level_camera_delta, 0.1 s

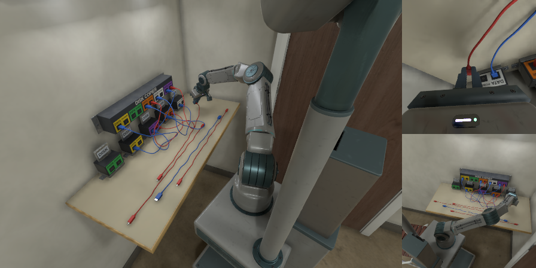R -61 617 1118, -32 86 39, -77 1 -64, 11. Base. Camera 676, -3 62 78, 100 4 0

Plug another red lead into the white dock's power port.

R486503505500482500489 B500500500
